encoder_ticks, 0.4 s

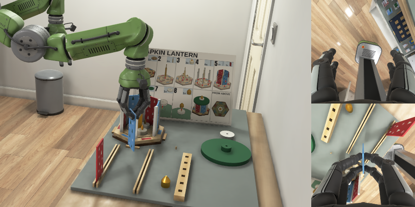R joints 28 -19 65 60 130 134 -71, 427 -385 186, -1 -1 -100, -99 12 1, 0, tips 18 -7 146, 18 8 146, -18 7 146, -18 -7 147. L joints -6 -50 72 90 121 146 -132, 346 171 221, 0 0 -100, 20 -98 0, 126, tips 18 74 147, 18 -74 147, -18 -74 147, -18 74 147. Torso joints 836. Base. Camera -70 -1344 657, 48 79 -37, 87 -49 7
2366,1829,2786,2729,3526,3568,1242,0,18,-7,146,18,8,146,-18,7,146,-18,-7,147,1983,1482,2870,3066,3425,3715,548,126,18,74,147,18,-74,147,-18,-74,147,-18,74,147,836,0,0,2048

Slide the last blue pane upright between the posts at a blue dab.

2193,1815,2780,2737,3543,3551,1194,0,18,5,140,18,-10,137,-18,-13,136,-18,13,136,1984,1482,2870,3067,3425,3715,548,126,18,74,147,18,-74,147,-18,-74,147,-18,74,147,836,0,0,2048
